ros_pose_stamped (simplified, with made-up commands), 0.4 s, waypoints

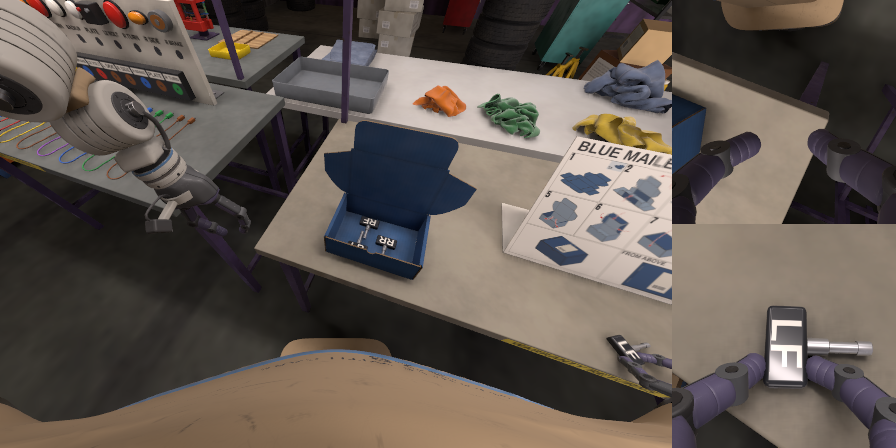R 124 -612 16, 63 11 -77, 18 -98 0, 22, tips 0 -19 146, 0 20 146. L 339 207 177, 0 -24 -97, 1 97 -24, 30, tips 0 23 146, 0 -23 147. Base. Head 0 55. Camera 91 -2 549, 57 0 -82, 0 -100 0
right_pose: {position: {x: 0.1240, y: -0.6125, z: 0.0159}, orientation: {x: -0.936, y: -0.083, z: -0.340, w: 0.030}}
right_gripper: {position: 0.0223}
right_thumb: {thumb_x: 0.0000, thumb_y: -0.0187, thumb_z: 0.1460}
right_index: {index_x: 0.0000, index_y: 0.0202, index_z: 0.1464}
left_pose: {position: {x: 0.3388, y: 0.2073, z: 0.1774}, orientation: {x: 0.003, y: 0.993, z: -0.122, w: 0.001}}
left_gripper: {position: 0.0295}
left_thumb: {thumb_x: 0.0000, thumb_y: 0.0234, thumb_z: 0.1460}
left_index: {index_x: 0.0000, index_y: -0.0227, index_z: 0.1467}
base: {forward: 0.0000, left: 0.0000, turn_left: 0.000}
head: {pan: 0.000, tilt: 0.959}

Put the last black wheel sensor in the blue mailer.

right_pose: {position: {x: 0.1390, y: -0.6025, z: 0.0409}, orientation: {x: -0.925, y: -0.176, z: -0.336, w: 0.011}}
right_gripper: {position: 0.0084}
right_thumb: {thumb_x: 0.0000, thumb_y: -0.0051, thumb_z: 0.1412}
right_index: {index_x: 0.0000, index_y: 0.0013, index_z: 0.1388}
left_pose: {position: {x: 0.3384, y: 0.2069, z: 0.1777}, orientation: {x: 0.003, y: 0.992, z: -0.123, w: 0.002}}
left_gripper: {position: 0.0300}
left_thumb: {thumb_x: 0.0000, thumb_y: 0.0240, thumb_z: 0.1466}
left_index: {index_x: 0.0000, index_y: -0.0230, index_z: 0.1468}
